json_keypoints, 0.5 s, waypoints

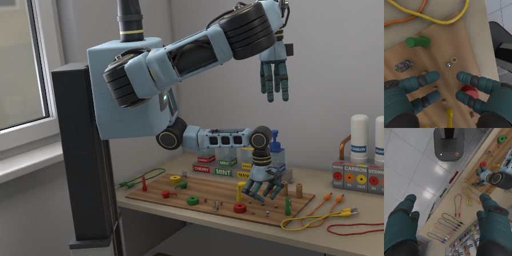R 411 -18 1257, 0 0 -100, 0 100 0, 112, tips 19 -66 131, 19 66 131, -19 66 131, -19 -66 131. L 396 229 847, -1 0 -100, -85 -52 1, 24, tips 19 20 109, 19 -20 109, -19 -20 109, -19 20 109. Base. Camera 234 -1265 1482, -4 97 -24, 100 2 -8
{"right": {"points": [411.2, -17.8, 1376.6, 411.0, -83.8, 1256.7, 411.0, 47.9, 1256.5], "thumb": [18.6, -65.8, 131.2], "index": [18.6, 65.7, 131.2], "middle": [-18.6, 65.7, 131.2], "ring": [-18.6, -65.7, 131.2]}, "left": {"points": [396.8, 228.7, 967.3, 377.2, 217.1, 847.4, 414.9, 240.2, 847.2], "thumb": [18.6, 20.1, 109.0], "index": [18.6, -20.3, 109.4], "middle": [-18.6, -20.2, 108.8], "ring": [-18.6, 20.4, 108.8]}, "base": [0.0, 0.0, 0.000]}

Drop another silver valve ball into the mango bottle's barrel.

{"right": {"points": [411.5, -17.6, 1376.6, 411.1, -83.8, 1256.7, 411.1, 47.9, 1256.4]}, "left": {"points": [395.8, 229.2, 919.5, 376.4, 217.7, 799.6, 414.2, 240.8, 799.4], "thumb": [18.6, 20.1, 108.9], "index": [18.6, -20.4, 109.3], "middle": [-18.6, -20.3, 108.7], "ring": [-18.6, 20.5, 108.7]}, "base": [-0.1, 0.0, 0.000]}
